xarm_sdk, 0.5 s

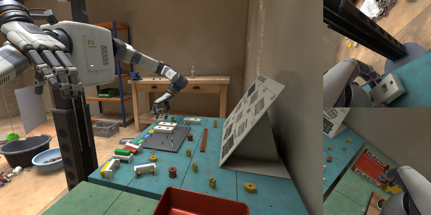R 385 -430 1090, 0 0 -100, 100 0 0, 96, tips 15 -12 123, 21 106 124, 4 106 125, -13 107 122, -28 104 102. L 356 188 837, 6 -20 -98, 96 28 0, 31, tips 15 -23 124, 24 -69 126, 6 -69 125, -10 -40 63, -21 -39 57. Base. Camera 734 -684 1138, -38 89 -25, 92 38 -5
right.set_servo_cartesian([384.7, -429.9, 1090.0, -180.0, 0.0, 90.0])
right.set_gripper_position(850)
right.move_thumb(14.9, -12.0, 123.1)
right.move_index(21.1, 105.6, 124.2)
right.move_middle(3.9, 106.3, 125.3)
right.move_ring(-12.6, 106.7, 121.6)
right.move_little(-28.1, 104.4, 102.2)
left.set_servo_cartesian([355.6, 188.0, 836.6, 179.8, 12.0, 106.3])
left.set_gripper_position(276)
left.move_thumb(14.9, -23.0, 124.2)
left.move_index(24.1, -68.9, 125.8)
left.move_middle(6.0, -69.5, 125.2)
left.move_ring(-9.7, -40.1, 62.9)
left.move_little(-20.9, -39.2, 56.8)
base.move(0.0, 0.0, 0.0)

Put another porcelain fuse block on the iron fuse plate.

right.set_servo_cartesian([384.5, -430.1, 1090.0, -180.0, 0.0, 90.0])
left.set_servo_cartesian([386.7, 98.1, 874.4, 179.7, 12.0, 139.0])
left.set_gripper_position(144)
left.move_thumb(16.4, -39.6, 120.5)
left.move_index(22.9, -59.5, 123.7)
left.move_middle(6.2, -61.6, 122.6)
left.move_ring(-9.6, -40.6, 57.7)
left.move_little(-20.6, -39.5, 53.8)
base.move(0.0, -0.1, 0.0)
